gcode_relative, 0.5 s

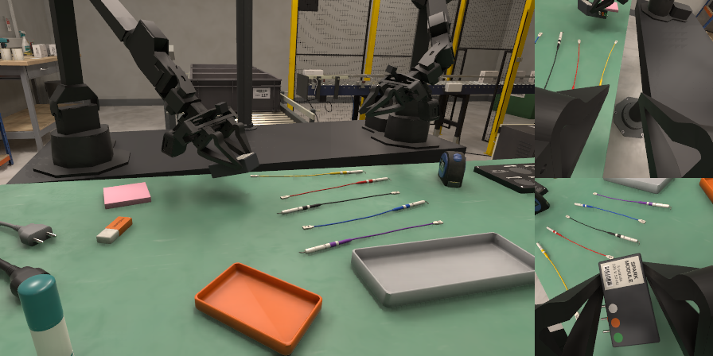R 388 -149 71, 50 56 -66, 75 -67 -1, 43. L 286 168 128, -10 -78 -62, -99 15 -3, 36. Camera 968 -283 275, -89 28 -37, 29 96 2

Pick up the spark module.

T1 G91 G1 X-21.3 Y36.1 Z-11.9 A-3.9 B1.9 C26.3 S33.3
T2 G91 G1 X18.8 Y-14.0 Z-35.5 A12.5 B0.2 C0.8 S22.8
